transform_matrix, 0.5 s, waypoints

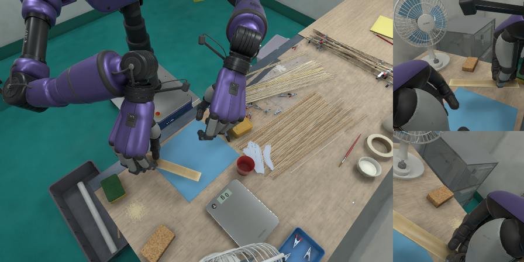R 853 -470 118, 8 7 -99, 47 -88 -2, 9, tips 27 64 217, 36 96 219, 7 101 218, -22 99 213, -49 99 191. L 873 -263 147, -27 -37 -89, -78 62 -2, 25, tips 29 -46 196, 29 -119 197, 11 -76 130, -17 -70 116, -37 -68 105. Camera 1225 -600 866, -40 37 -84, 67 74 0
right matrix: 0.880 0.469 0.082 0.853 0.464 -0.883 0.071 -0.470 0.105 -0.024 -0.994 0.118; gripper: 0.009; thumb: 0.027 0.064 0.217; index: 0.036 0.096 0.219; middle: 0.007 0.101 0.218; ring: -0.022 0.099 0.213; little: -0.049 0.099 0.191
left matrix: -0.561 -0.782 -0.271 0.873 -0.691 0.623 -0.367 -0.263 0.456 -0.019 -0.890 0.147; gripper: 0.025; thumb: 0.029 -0.046 0.196; index: 0.029 -0.119 0.197; middle: 0.011 -0.076 0.130; ring: -0.017 -0.070 0.116; little: -0.037 -0.068 0.105

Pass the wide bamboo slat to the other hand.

right matrix: 0.696 0.717 0.036 0.787 0.713 -0.696 0.086 -0.422 0.086 -0.034 -0.996 0.120; gripper: 0.000; thumb: 0.029 0.089 0.208; index: 0.036 0.084 0.214; middle: 0.007 0.095 0.216; ring: -0.021 0.094 0.212; little: -0.049 0.098 0.191
left matrix: -0.559 -0.787 -0.260 0.853 -0.695 0.616 -0.370 -0.289 0.451 -0.026 -0.892 0.125; gripper: 0.026; index: 0.029 -0.119 0.198; ring: -0.017 -0.070 0.115; little: -0.037 -0.069 0.104
